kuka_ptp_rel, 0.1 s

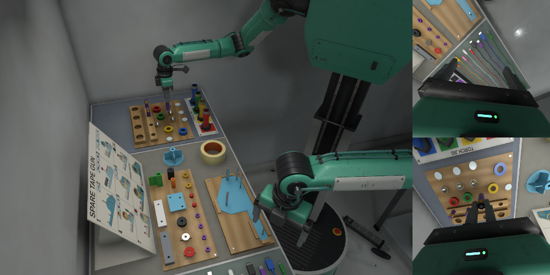R joints -29 35 43 99 44 -95 12, 249 -679 156, 0 -1 -100, 65 76 0, 17. L joints 72 15 -87 74 74 -83 59, 651 32 254, 0 0 -100, 0 100 0, 110. Torso joints 930. Base. Camera 1105 118 929, -62 -42 -66, -57 82 1

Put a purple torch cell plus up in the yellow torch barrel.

R: PTP_REL {A1 -2.77, A2 -2.27, A3 1.69, A4 4.05, A5 0.25, A6 -0.68, A7 0.39}
R: GRIP(10.1)
